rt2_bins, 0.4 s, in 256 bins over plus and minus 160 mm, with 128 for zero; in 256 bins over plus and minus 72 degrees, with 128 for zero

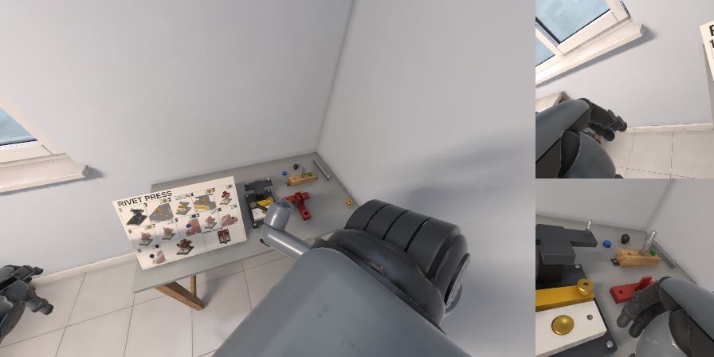R 376 -380 871, 18 5 -98, 22 -97 -1, 45, tips 16 17 124, 26 78 125, 6 77 125, -13 40 67. L 557 267 1057, 1 -1 -100, -98 -18 0, 96, tips 17 13 122, 29 -106 123, 6 -107 125, -18 -107 121. Base. Head -44 47. Camera 108 -56 1547, 49 -48 -73, -70 -71 0

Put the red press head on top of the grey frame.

0 129 78 134 128 127 99 135 128 128 128 128 128 128 128 128 128 128 128 128 128 128 128 128 128 128 0 128 128 128 128 128 128 128 128 128 128 128 128 128 128 128 128 128
